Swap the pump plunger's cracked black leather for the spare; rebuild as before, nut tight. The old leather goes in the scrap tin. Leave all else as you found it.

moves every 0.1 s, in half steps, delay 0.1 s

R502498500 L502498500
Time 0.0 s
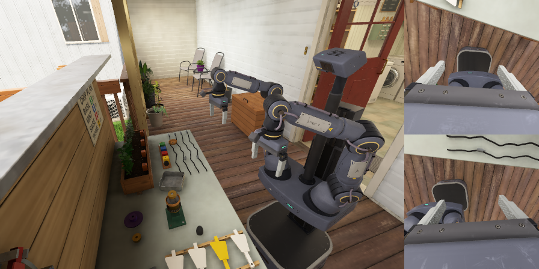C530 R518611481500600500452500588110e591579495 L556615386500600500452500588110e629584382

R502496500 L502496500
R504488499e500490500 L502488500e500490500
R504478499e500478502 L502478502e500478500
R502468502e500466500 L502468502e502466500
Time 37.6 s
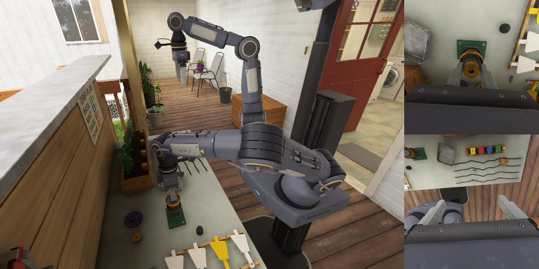C530 R474556471500600500469500595110e548523472 L467642377500600500529500404033e531560338

L502498500500410502500
L502498500500394502500
L502498498500392500490
L502498498500392500500
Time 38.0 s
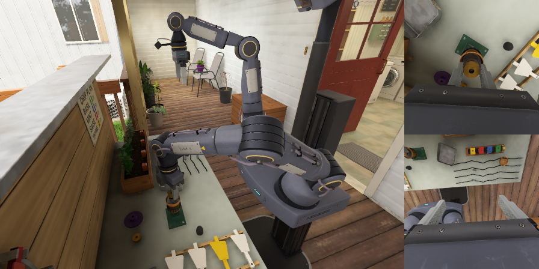C530 R474556471500600500469500595110e548523472 L467642377500600500576500435033e532557341

L504498497500392500500
L504498497500392500500
L504498497500392500500
L504498497500392500500
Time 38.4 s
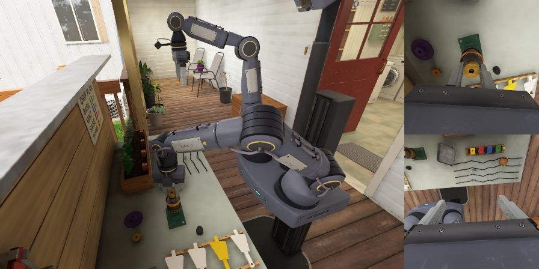C530 R474556471500600500469500595110e548523472 L467642377500600500600500508033e533553346

L504498497500392500500
L506498497500390500500
L506498497500390500500e501490522
L506498499500390498500
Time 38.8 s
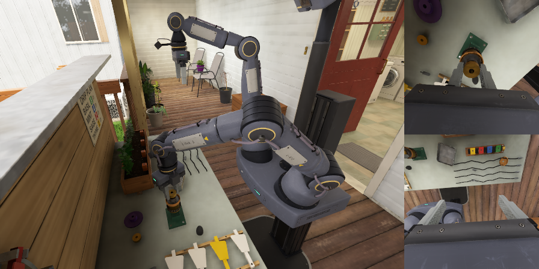C530 R474556471500600500469500595110e548523472 L467642377499600500565500576033e534550352

L506498499500392498500
L506498499500392498500
L506498499500390500500
L506498499500392500500
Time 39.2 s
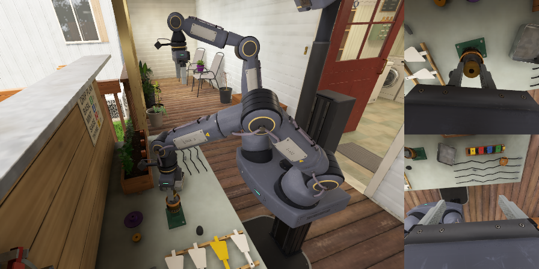C530 R474556471500600500469500595110e548523472 L467642377500600500491500600033e535548357

L506498501500390498500
L506498501500390498500
L506498501502394500500
L506496501502392500500
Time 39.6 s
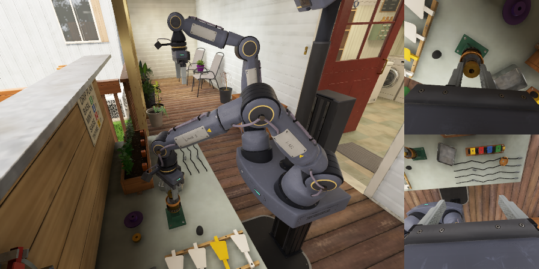C530 R474556471500600500469500595110e548523472 L467642377500600500422500563033e535546364

L506496501500392500500
L504496501500392500500
L504496501500392500500
L504496501500390500500
